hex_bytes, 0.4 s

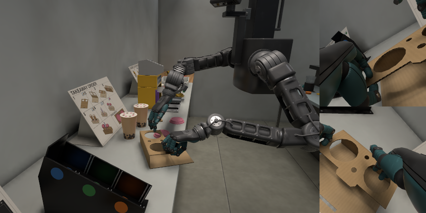R 24 381 930, 19 98 -7, -87 14 -48, 0, tips 55 102 78, 21 103 125, 0 88 123, -13 102 122. L 37 439 761, -48 87 -13, 84 50 22, 1, tips 18 -34 108, 19 -56 102, 6 -45 63, -10 -43 56. Camera 1246, 0 30 96, 100 0 0

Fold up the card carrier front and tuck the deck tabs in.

7D682CA018217FE7E9FFF800800800800800800800800800800800800801800800800800800FFF800800800800800800800800800800800800
